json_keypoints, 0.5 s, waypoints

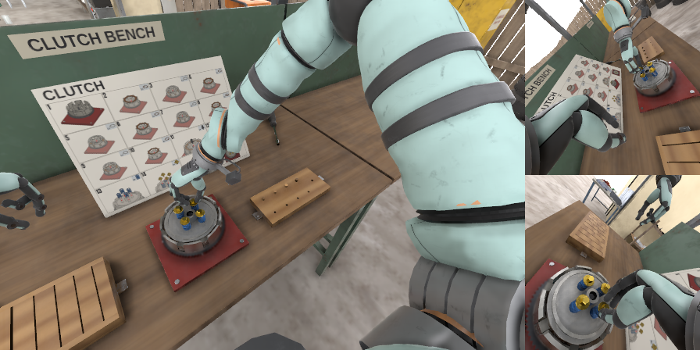R 477 -72 126, 1 1 -100, 29 96 1, 11, tips 13 26 104, 19 49 104, 4 49 103. L 477 176 222, 0 -1 -100, -61 79 -1, 5, tips 13 -27 105, 13 -52 106, 6 -37 62. Base. Head -29 41. Camera 116 -40 551, 60 -37 -71, -48 -87 5
{"right": {"points": [475.8, -73.0, 246.2, 472.5, -86.9, 126.1, 481.4, -57.6, 126.3], "thumb": [12.9, 25.9, 104.0], "index": [18.8, 49.4, 104.1], "middle": [4.4, 48.9, 102.6]}, "left": {"points": [476.7, 176.9, 342.1, 469.4, 185.7, 222.0, 484.5, 166.3, 222.2], "thumb": [12.8, -27.1, 104.5], "index": [12.8, -51.9, 105.7], "middle": [5.6, -36.5, 62.1]}, "base": [0.0, 0.0, 0.000], "head": [-0.509, 0.708]}

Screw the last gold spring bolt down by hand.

{"right": {"points": [476.4, -75.6, 244.6, 487.1, -85.9, 124.6, 466.0, -65.3, 124.6], "thumb": [12.0, 25.3, 103.9], "index": [19.7, 48.2, 105.1], "middle": [5.3, 47.7, 105.1]}, "left": {"points": [478.0, 176.5, 341.1, 470.4, 185.5, 221.0, 485.7, 165.8, 221.2], "thumb": [12.8, -27.5, 104.6], "index": [12.5, -52.4, 105.6], "middle": [5.5, -36.5, 61.9]}}
